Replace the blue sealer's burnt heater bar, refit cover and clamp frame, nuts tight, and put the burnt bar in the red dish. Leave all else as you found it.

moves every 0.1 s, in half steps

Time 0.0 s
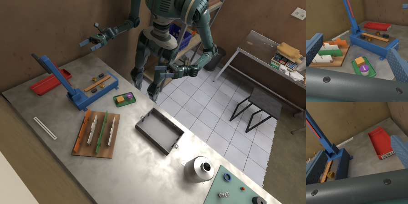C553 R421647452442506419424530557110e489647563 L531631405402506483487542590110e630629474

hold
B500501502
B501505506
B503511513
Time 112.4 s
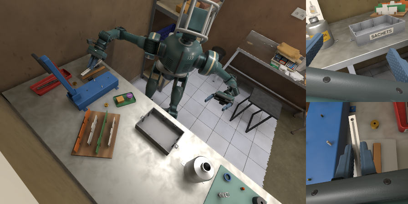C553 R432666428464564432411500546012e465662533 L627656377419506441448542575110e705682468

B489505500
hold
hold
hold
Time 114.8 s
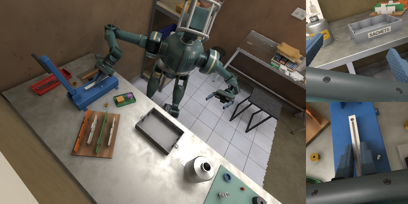C553 R444669402451564441423500564012e451646506 L629656379419506441449542575110e707682471

hold
hold
hold
R500504500
R502510500
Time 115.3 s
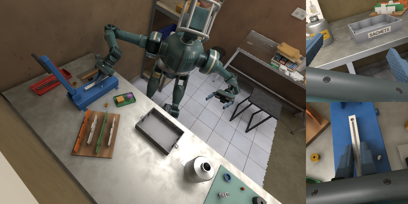C553 R444670402451564441423500564012e451646506 L629656379419506441449542575110e707682471

R502512500
R500512500
R500512500
R500512500
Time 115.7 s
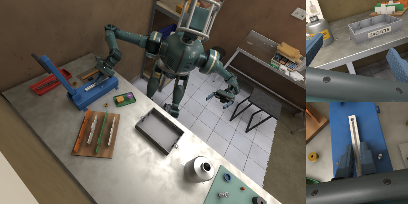C553 R444672402451564441423500564012e451647506 L629656379419506441448542575110e707682471

R500510502500498500500
hold
hold
hold
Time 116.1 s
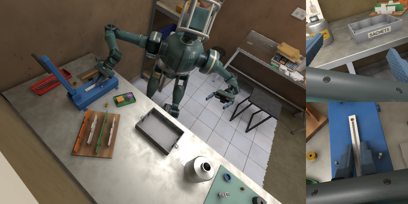C553 R444673402451564440422500563012e452647507 L629656379419506441448542575110e707682471

R500500502502500500510
R500500502502500500509
hold
hold
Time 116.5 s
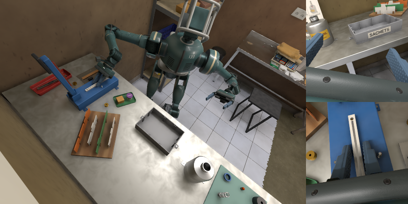C553 R444673402451564441422500563021e452647507 L629656379419506441449542575110e707682471

R500492500
R500482500
R498470509
R490458524
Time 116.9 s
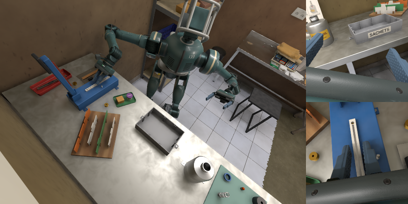C553 R444670402451564441422500563021e452647507 L629656379419506441449542575110e707682471

R481460550500500500504e515522544
R470480577
R463496593500500498506
R462500597
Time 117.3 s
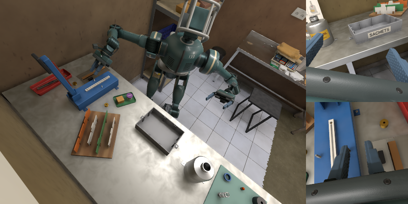C553 R438665417452564441422500563027e457653521 L629656379419506441449542575110e707682471

R464510597e555546585
R465526592e563550582
R472544575500500500504
R483560550
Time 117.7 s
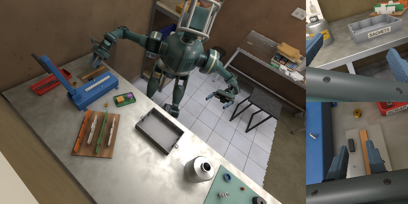C553 R431672437452564440422500563031e470662538 L629656379419506441449542575110e707681471

R491562526
R496546511
R498526502
R500510500
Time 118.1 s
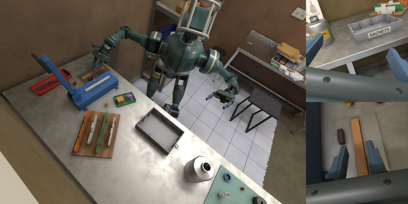C553 R430680440452564440422500563031e475664543 L629656379419506441449542575110e707681471

hold
hold
R500510500500502502496
R500520500
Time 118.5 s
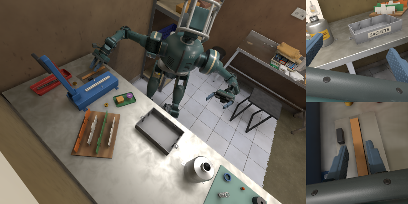C553 R430681440451564441423500563031e475664543 L629656379419506441448542575110e707681471

R500524502e507510503
R500524502
R500524500
R500520500
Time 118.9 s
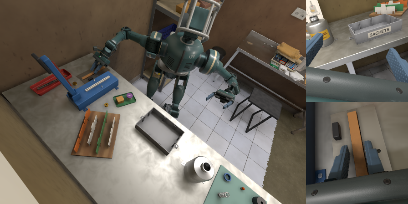C553 R430686440451564441423499564027e476665544 L629656379419506441448542575110e707682471

R500512500
hold
hold
R500500500500500500495
hold
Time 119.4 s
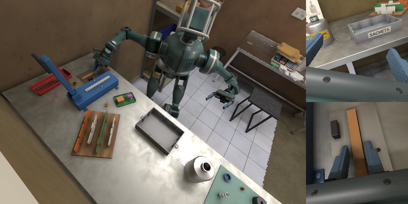C553 R430687440451564441423499564027e476665544 L629656379419506441449542575110e707682471

hold
R500500500500500500495
hold
R500500500500500500495
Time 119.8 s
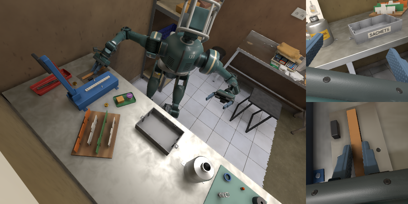C553 R430687440451564441423499564019e476665544 L629656379419506441449542575110e707682471

hold
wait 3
R500490500
R500478500
R502456498
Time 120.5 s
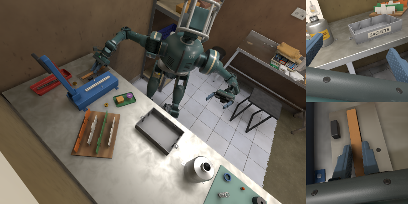C553 R430686440451564441423500564018e476665544 L628656379419506441449542575110e707682471

R502440498e488498490
R503428495
R504426489
R510430476
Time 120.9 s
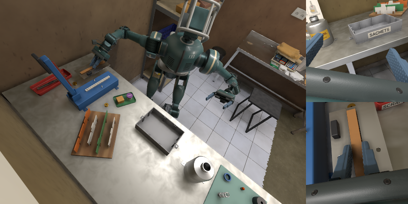C553 R430672439451564441423499564018e472663540 L628656379419506441449542575110e707681471

R515440464
R523464449
R529486437e458478449
R532498433e460478441
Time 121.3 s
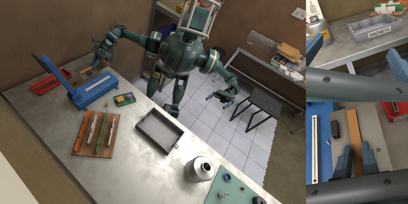C553 R435664428451564441423499564018e463657531 L629656379419506441448542575110e707682471

R534498432498498498500
R534498432
R532500433
R532502433
